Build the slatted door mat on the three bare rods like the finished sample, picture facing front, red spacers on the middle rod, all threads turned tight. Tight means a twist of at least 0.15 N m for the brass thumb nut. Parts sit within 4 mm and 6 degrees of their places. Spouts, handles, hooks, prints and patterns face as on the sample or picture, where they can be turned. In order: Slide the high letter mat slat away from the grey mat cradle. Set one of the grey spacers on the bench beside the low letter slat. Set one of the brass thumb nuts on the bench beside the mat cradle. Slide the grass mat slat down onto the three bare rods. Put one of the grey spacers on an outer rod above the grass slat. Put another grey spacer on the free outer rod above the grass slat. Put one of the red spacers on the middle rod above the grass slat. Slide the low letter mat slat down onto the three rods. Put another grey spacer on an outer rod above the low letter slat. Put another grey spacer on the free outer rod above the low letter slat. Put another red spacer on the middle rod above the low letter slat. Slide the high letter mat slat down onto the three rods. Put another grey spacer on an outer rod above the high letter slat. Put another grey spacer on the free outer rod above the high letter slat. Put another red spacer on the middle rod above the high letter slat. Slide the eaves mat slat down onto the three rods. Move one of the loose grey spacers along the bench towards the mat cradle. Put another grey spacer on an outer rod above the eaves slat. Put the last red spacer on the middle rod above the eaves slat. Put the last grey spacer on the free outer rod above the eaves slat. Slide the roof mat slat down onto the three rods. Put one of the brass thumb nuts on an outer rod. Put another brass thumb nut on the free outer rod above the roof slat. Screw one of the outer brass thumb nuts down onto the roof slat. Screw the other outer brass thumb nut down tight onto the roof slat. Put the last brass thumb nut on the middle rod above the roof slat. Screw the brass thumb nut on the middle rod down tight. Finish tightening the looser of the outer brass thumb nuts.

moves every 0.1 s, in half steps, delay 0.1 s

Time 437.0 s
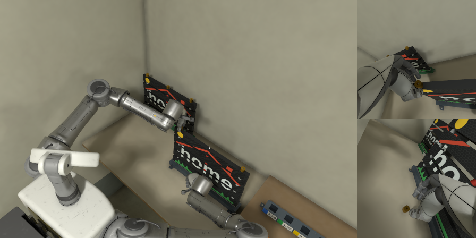C543 R527799437500600500483500599034t514526634i525576635m507575635r489543571e565716336 L512735490500600500475500403023t515469634i525430635m507430635r489456571e416678484

Lt501496500i500504500m500504500
Lt501497500i500504500m500504500
Lt501496500i500504500m500504500
Lt500497499i500501499m500501499
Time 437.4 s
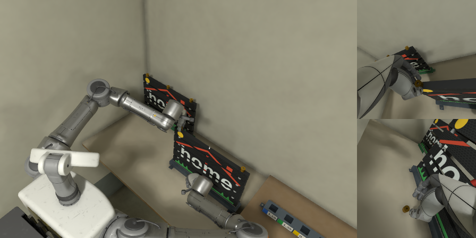C543 R527799437500600500483500599034t514526634i525576635m507575635r489543571e565716336 L512735490500600500475500403016t516466634i525434636m507434635r489456571e417678484

Lt501487496i499505498m500504498r500500498
Lt502480493i499509497m500508496r500500497
Lt502480493r500500497
Lt501480492i498510496m499508496r500500497
Lt502479492i498512496m499510496r500500497
Lt501479493r500500497
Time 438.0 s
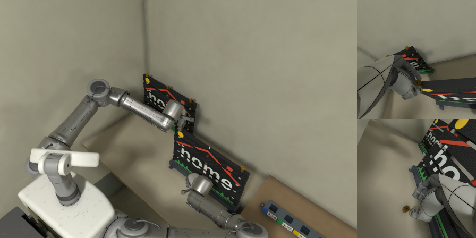C543 R527799437500600500483500599034t514526634i525576635m507575635r489543571e565716336 L512735490500600500475500403012t516463633i526434635m506435634r489456567e417679484

Lt501479492r500499497
Lt501479492r500499497
L496498499500502500500t502477491i497513496r500499497
L498498498500516500500t502473489i497515495m500511495r500499497e491498504
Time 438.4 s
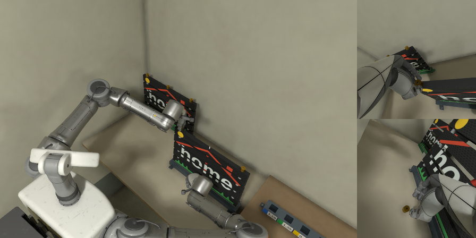C543 R527799437500600500483500599034t514526634i525576635m507575635r489543571e565716337 L512735490500600500475500403012t516463633i526434635m506436634r489455563e416678484

L498498498500532500500t502471488i497516494
L498498498500540500500t503468486i497518493m500513494r500499498
L500498498500540500500t503469486r500499499
L501498496500542498500t503469486i496519492
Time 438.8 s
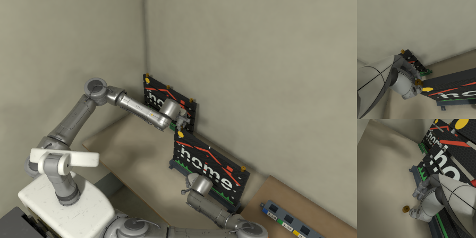C543 R527798437500600500483500599034t514526634i525576635m507575635r489543571e565716337 L512735491499600500452500412011t516462633i526433635m507437634r489454560e411679487

L501498494500540498500t503469486i496520492
L501498494500526500500t503469486m499510495
L503496493t502470486
Lt502470486
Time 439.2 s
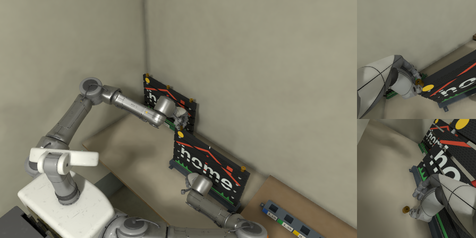C543 R527798437500600500483500599034t514526634i525576635m507575635r489543571e565716336 L512735491499600501436500423009t517462633i525433635m506440633r489454560e407680489

R500498498 Lt502470486
L503498493498504498500t502470486m500508496
L505498493498518498500t502470486
L504498491500532500500t502470486i498521491e487508507
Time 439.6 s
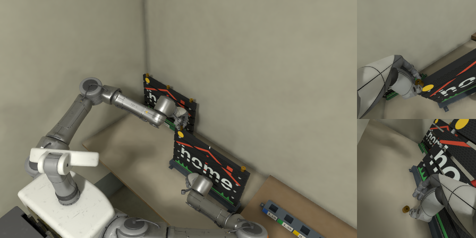C543 R527798437500600500483500599034t514526634i525576635m507575635r489543571e565716336 L512735491500600500435500424009t517462633i525433635m506440633r489454560e406681490

L504498491500540500500t502470486e485506507
L506496488500542500500t501470486i497522491m501506496
L506496488498542500500t501470486m501505497
L508496488498540498500t501471487
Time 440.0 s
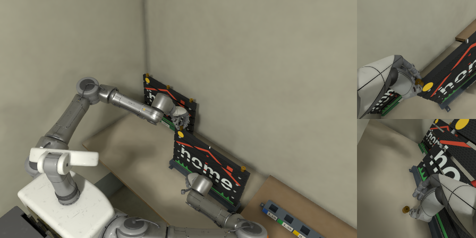C543 R527798437500600500483500599034t514526634i525576635m507575635r489543571e565716336 L512735491499600501417500444008t517461633i526432636m505442632r489454560e401682492

L508496488500526498500t501471487i497524491
L507498486500512498500t501470486i497525490m501503498
L507498486t501470486m501502499
Lt501470486
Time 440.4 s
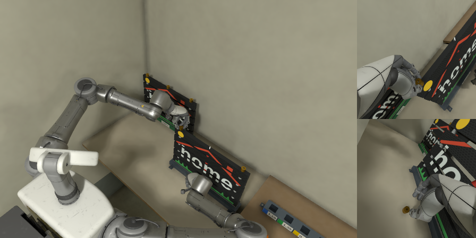C543 R527798437500600500483500599034t514526634i525576635m507575635r489543571e565716336 L511735491500600500410500456008t517462633i526432636m506443632r489454560e400683493

Lt500477490i497518493
L508498488t500492498i499506499m500501500
L506498488t500501500i500499500m500499500
L504498489
Lt500499499i500498500m500498500
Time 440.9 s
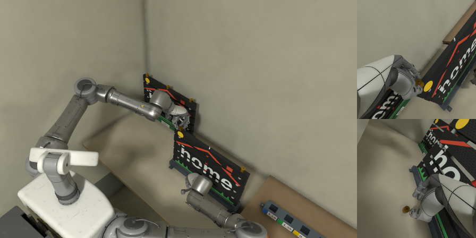C543 R527798437500600500483500599034t514526634i525576635m507575635r489543571e565716336 L511735491500600500410500457012t516465634i526431636m506443632r489454560e399683493

Lt500499499m500497500
Lt500500499i500497500m500495500
L506496490t499504500i500495500m501487502r500501503
Lt499505500i500496500m501483503r500501506
Lt499505501i499499500m502485503r500501506
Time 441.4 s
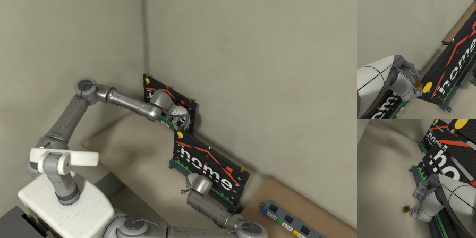C543 R528798437500600500484500599034t514526634i525576635m507575635r489543571e565716336 L513735489500600500410500457027t515470633i526426636m506428634r489455564e400683493

Lt500503501i499501500m501494502r500501506
Lt500501501m500501501r500501505
Lt500499500i500501500r500501504
L496498499
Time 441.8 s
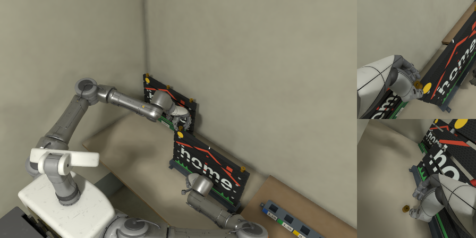C543 R527798437500600500483500599034t514526634i525576635m507575635r489543571e565716336 L513735490500600500410500457028t515472634i526427636m507427635r489456571e400683493

Lm500501500
hold
R498500498
R498508498 L496488499
R498518498 L496476501
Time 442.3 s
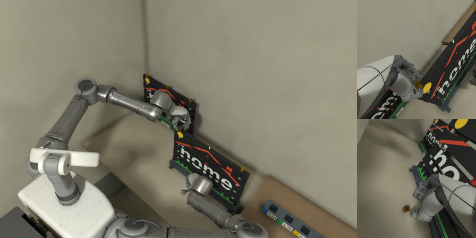C543 R527799437500600500483500599034t514526634i525576635m507575635r489543571e565716336 L512734490500600500410500457028t515471634i526427636m507427635r489456571e400683493

R498530498 L493464504498500500500
R498540498 L486460509496496499500t500502500i500498500m500498500
R498542500 L470460523488492494500t499505500i500495500m500495500
R498540500 L454466539483486488500t499508500i500492500m500492500e445498513
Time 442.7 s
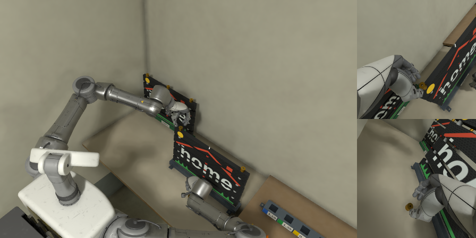C543 R528807437500600500483500599034t514526634i525576635m507575635r489543571e565722337 L510727492502600496411500455032t515473634i526425636m507425635r489456571e396680493

R496532499 L440476553478482485500t498510500i500490500m500490500e430506516
R496522499t500502500i500499500m500499500 L437482556476482485500t498511500i500489500m500489500
R498512498t501505500i500496500m500495500 L449486545479486488500t498511500i500489500m500489500
R500506500 L467490526486490493500t498509500i500491500m500491500
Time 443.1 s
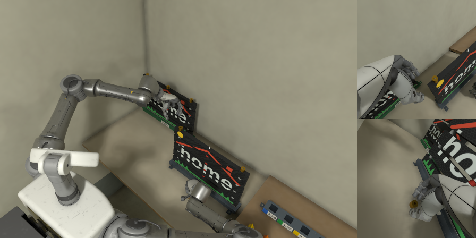C543 R527813437500600500483500599028t515529634i525573635m507573635r489543571e564727337 L498723503514597480417500444061t512488634i526410636m507410636r489456571e381682496

Rt501504500i500496500m500495500 L484496512
Rt500503500i500496500m500495500
R498500498t500503500i500496500m500495500 L500498498500500500500
Rt500503500i500496500m500495500
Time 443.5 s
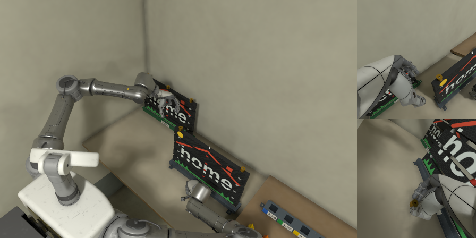C543 R528813437500600500483500599020t516532634i525569635m507567635r489543571e564727337 L498722504515597479418500442068t512491634i526407636m507407636r489456571e379682496

Rt501503500i500496500m500495500
Rt501504500i500496500m500495500
Rt500499500i500495500m500500499
Rt500501500i500499500m500499499
Rt501508498i499498499m500496498r500500499
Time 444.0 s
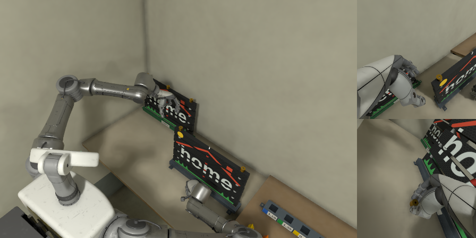C543 R527813437500600500483500599016t516532634i526564636m507564635r489543571e564728337 L498722504515597479418500442068t512491634i526407636m507407636r489456571e379682496

Rt501514496i499496498m500493498r500500497
R498492498t501513496
R498482498500498500500t501512497r500500497
R500464500500496498500t501511497i499494498r500500497
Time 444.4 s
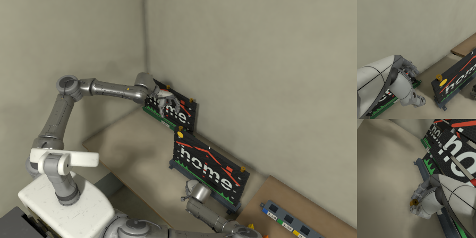C543 R527812437500600500483500599013t516535634i526565635m507563635r489544568e564726337 L498722504515597479418500442068t512491634i526407636m507407636r489456571e379682496

R501444504500490498500t501511497r500500497
R504424509500482500500t501511497r500501497e506412519
R509406514500474500500t501512497m499493497r500501497
R512396516500468500500t501512497r500501497
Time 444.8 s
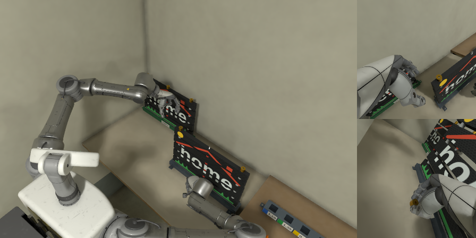C543 R529798439500600500471500596013t516535634i526565635m507563635r489544564e565710340 L498723504515597479418500442068t512491634i526407636m507407636r489456571e379683496

R510392518498464500500t501514496i499494498m499492497r500501497 L496498499
R515390519498464500500t501516495i498492498m500491496e479376535
R513388520498464498500t501516495r500501498e484424520
R510388518498462500500t501516494m500492496r500501499
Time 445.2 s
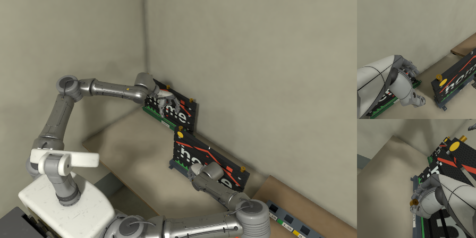C543 R532779442500600500451500587012t516535634i525565635m506562635r489545561e562687344 L497722504515597479418500442068t512491634i526407636m507407636r489456571e379682496

R508388519498460500500t501516495i499492497r500501499
R511386520498460500500t501516495
R511386520498460500500t501516495e493486532
R510388518498460502500t501516495e491484541
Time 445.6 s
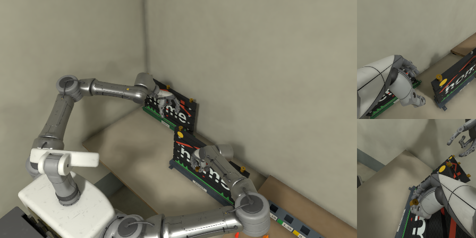C543 R535756446501600500429500570012t516535634i526564635m507562635r489546560e561683346 L498723504515597479418500442068t512491634i526407636m507407636r489456571e379683496

R511388520500460500500t501516495e489482550
R516398525500462500500t501516495e488488562
R525414535498462500500t501516495e484496582
R534440550498462500500t501516495e478508601
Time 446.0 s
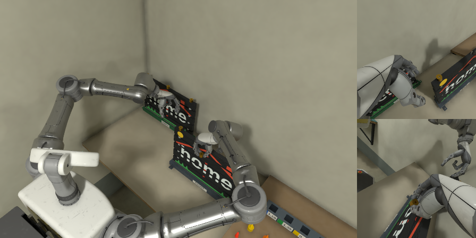C543 R538734451500600501412500548012t516535634i526564635m507562635r489546560e558680357 L497722504515597479418500442068t512491634i526407636m507407636r489456571e379682496

R543468562498464500500t501516495e468514622
R541488562498470498500t501516495
R529498547500478498500t501516495
R518500527500486498500t501516495
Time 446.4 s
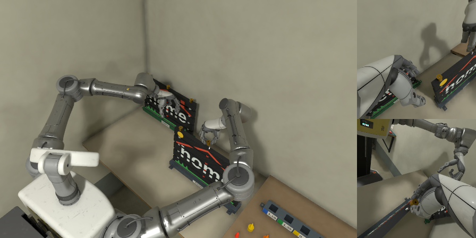C543 R547728464499600500403499524012t516535634i526564635m507562635r489546560e552683377 L498723504515597479418500442068t512491634i526407636m507407636r489456571e379682496

R508500508t501516495
Rt500511497i499495498m500494497
Rt500511497
Rt500511497
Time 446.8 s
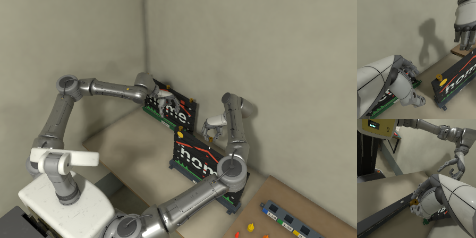C543 R548728465500600500402500522013t516535634i526564635m507562635r489546560e551684380 L497722503515597479418500442068t512491634i526407636m507407636r489456571e379682496

Rt500511497
Rt500511497
Rt500511497
Rt500512497
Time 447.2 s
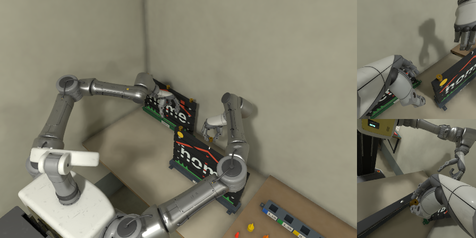C543 R548729466500600500402500522013t516534634i526564635m507562635r489546560e551684380 L497723504515597479418500442068t512491634i526407636m507407636r489456571e379682496

Rt500512497
Rt500512497
R497498497t500512497
Rt500512497
Rt500512497
Rt500512497i499496499
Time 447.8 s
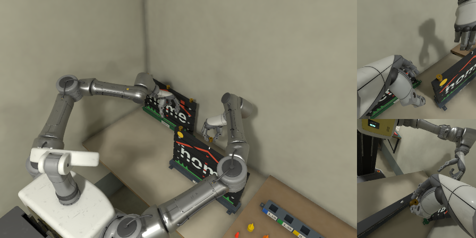C543 R548729465500600500402500522013t516534634i526564635m507562635r489546560e551684380 L497723504515597479418500442068t512491634i526407636m507407636r489456571e379682496

Rt500512497
R499498496t500512497
R498500492t500512496i499495498
R495500487t500512496
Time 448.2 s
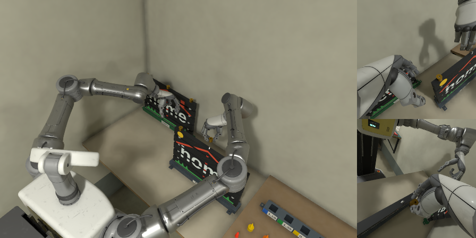C543 R548729465500600500402500522013t516535634i526565635m507563635r489546560e551684380 L497723504515597479418500442068t512491634i526407636m507407636r489456571e379682496

R493500479t500512496
R494500473t500512496
R494502473t500512496
R494504475t500512496
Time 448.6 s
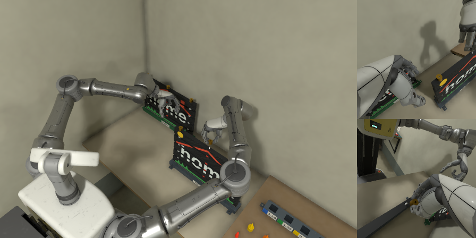C543 R548730460500600500402500522013t516535634i526565635m507563635r489546560e554684374 L497722504515597479418500442068t512491634i526407636m507407636r489456571e379682496

R494506483t500512496
R496508491t500512496
R497508497t500512497
R497506497t500512497
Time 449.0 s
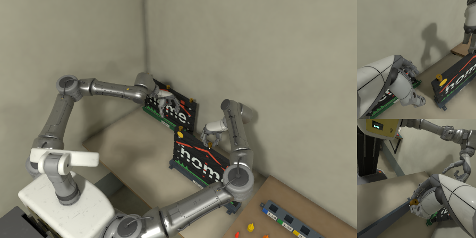C543 R547731458500600500402500522013t516535634i526565635m507563635r489546560e555684372 L497723504515597479418500442068t512491634i526407636m507407636r489456571e379682496

R497506497t500512497
R498506498t500512496
R498504498t500512496
R498502498t500512496
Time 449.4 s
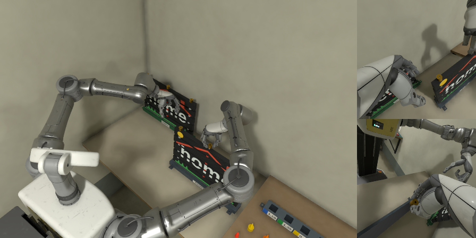C543 R547733458500600500402500522013t516535634i526565635m507563635r489546560e555685372 L497723504515597479418500442068t512491634i526407636m507407636r489456571e379682496

Rt500512497
Rt500512497
Rt500512497
Rt500512497
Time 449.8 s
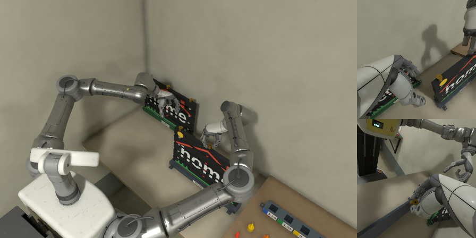C543 R547733458500600500402500522013t516535634i526565635m507563635r489546560e555685372 L497723504515597479418500442068t512491634i526407636m507407636r489456571e379682496

Rt500515495i498493498m499492496
R497500497t502523491i498489496m499488494r500500501
R497502497t502527490i497487496m499486494
R498504498t502526489m500486493e496500509
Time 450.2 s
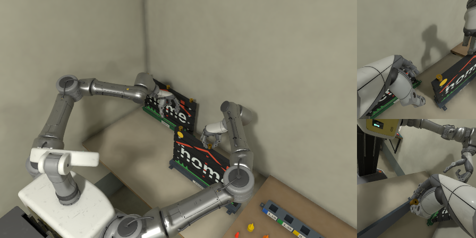C543 R547733458500600500402500522011t516536634i526565635m506562635r489546561e556685371 L497723504515597479418500442068t512491634i526407636m507407636r489456571e379682496

R498504498t501523491i498488496m500487494r500500499
R498502498t501523491
R497502497t501523491
Rt501525491
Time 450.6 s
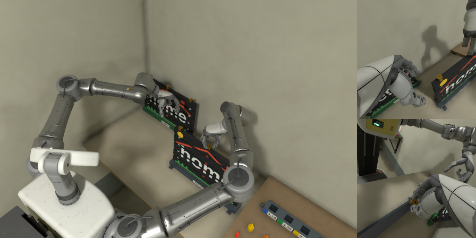C543 R547734458500600500402500522012t516535634i526564635m507562635r489546560e556685372 L497723504515597479418500442068t512491634i526407636m507407636r489456571e379682496

Rt502527490i497488496m499486493
Rt502530488i497486495m499484492
Rt503533486i496484494m499483491
R500502498500502500500t503534484i496484493m498482490
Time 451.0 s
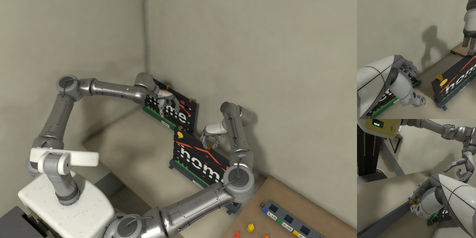C543 R547734458500600500402500522012t516535634i527564635m508562635r489546560e556685371 L497723504515597479418500442068t512491634i526407636m507407636r489456571e379682496

R499502496500514500500t503534484
R499500496500534500500t503534485
R500500498500568498500t503533485i497483493m503487493e513480440
R498500498500600498500t502531486i496479491m503494497
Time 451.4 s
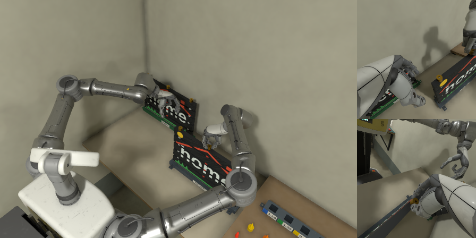C543 R548735458500600500411500546005t517538633i526566635m502553631r489546560e558683364 L498723503515597479418500443068t512491634i526407636m507407636r489456571e379682496

R495498497500610500500t502531486e504450411
R495500495502610500500t502531486
R495500497502602500500t502531486i496478491m502494497e482436449
R494500499502592500500t501530486i496477491e473432473
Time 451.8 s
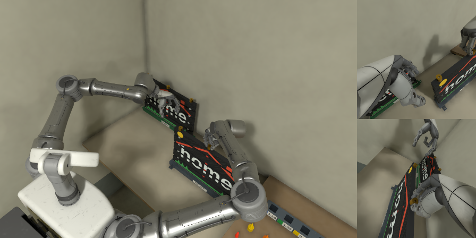C543 R548735457500600499477501597006t517538633i528566635m506555632r489546560e557671348 L498722503515597479418500442068t512491634i526407636m507407636r489456571e379682496

R494500499502586500500t501530486
R492500500502588500500t501531486m500494497e477456505
R492500500502590498500t501531486i492478491e479468523
R492500500500596498500t501531486e479474544
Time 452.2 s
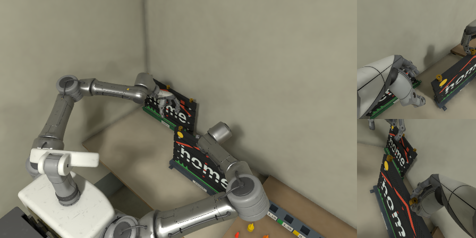C543 R548735457500600499539501592006t517539633i529566636m506555632r489546560e552661347 L498723503515597479418500442068t512491634i526407636m507407636r489456571e379683496

R492500502500606500500t501530486i492477490e474474567
R494500501500616500500t501530486e463470590
R494500501500620498500t501530486i494478491
R496500501500622498500t501530486m500495497e440474616
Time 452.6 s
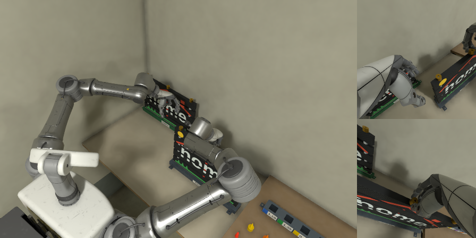C543 R547735457499600500590501544006t517539633i527568636m506555632r489546560e545655362 L497723504515597479418500442068t512491634i526407636m507407636r489456571e379682496

R498500500500620498500t501530486
R500500498498620498500t501530486i495475490m501495498e436496615
R501500496498622500500t501530486i494474489m501495498
R501500494498614500500t500520492i495483494m500497499
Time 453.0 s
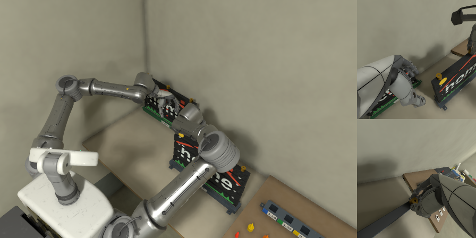C543 R547735458500600501592501460006t517538633i527567636m506555632r489546560e533653384 L497722504515597479418500442068t512491634i526407636m507407636r489456571e379682496

R501500494498584500500t500505499i499496499m500499500
R501498494498552498500t500501500i506501500m499501500
R501498494498524498500i502502500
R501500496500508500500t500502499m499502500
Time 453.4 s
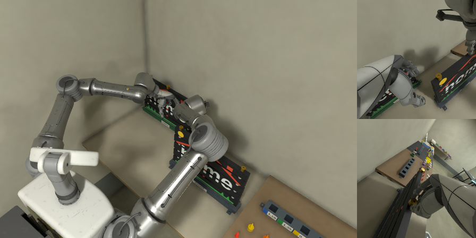C543 R547734458500600500567500425011t516535634i527568636m505555632r489546560e528656392 L497723504515597479418500442068t512491634i526407636m507407636r489456571e379682496

R501500496500502500500t500502499i500502500m500502500
Rt500499499i500504500m500504500
Rt499495499i500506500m500511501r500498504
R502500498500494500500t499495500i499504500m501512503r500499506e495502505
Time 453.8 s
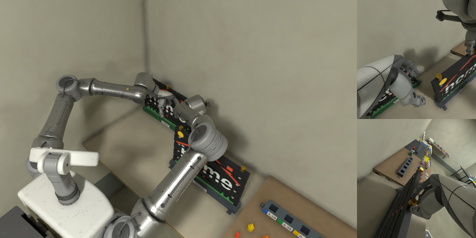C543 R547735457500600500566500425018t516532633i527572636m505561632r489546561e528656392 L497722504515597479418500442068t512491634i526407636m507407636r489456571e379682496

R502498498500480500500t499495500i499500499m501510502r500499507
R500496498500456500500t500498501i499499500m501506502r500499506
R500496498500422500500t500500501m501503501r500499505
R499498496502398500500e542486431
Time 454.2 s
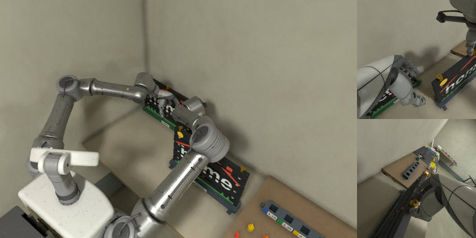C543 R547735458500600499586500449028t515528634i526573636m506571635r489544569e531654387 L497723504515597479418500442068t512491634i526407636m507407636r489456571e379682496

R499498496502388502500t500501500i500499500r500499502
R499498496500386502500
R500500498500386502500e558518405
R500500498502386502500
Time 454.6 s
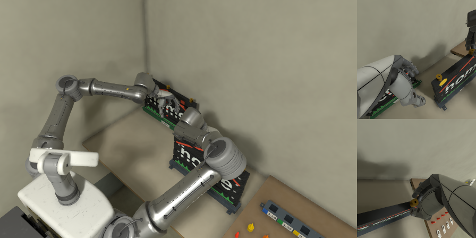C543 R547735458500600499596501528027t515529634i526572636m507572635r489543571e542654368 L497722504515597479418500442068t512491634i526407636m507407636r489456571e379682496

R500498498502388502500e552534406
R499498496502388502500
R497498497502390502500e532530433
R500498498502396502500
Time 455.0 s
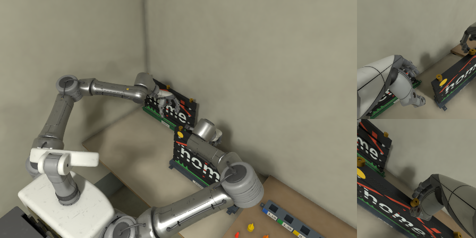C543 R547735458500600498546501589027t515529634i526572636m507572635r489543571e551660350 L498722504515597479418500442068t512491634i526407636m507407636r489456571e379682496

R500496500502406502500
R500496502502412502500e525548492
R498498502502414502500e538582506
R500500498500408502500e542604523
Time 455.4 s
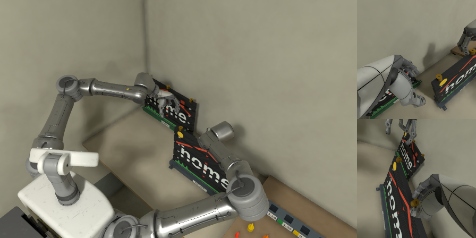C543 R547735458502600499482501598027t515529634i526572636m507572635r489543571e556669347 L497723504515597479418500442068t512491634i526407636m507407636r489456571e379683496

R499498496499402504500
R497498497499394504500
R494496499498388502500
R492498500498386502500
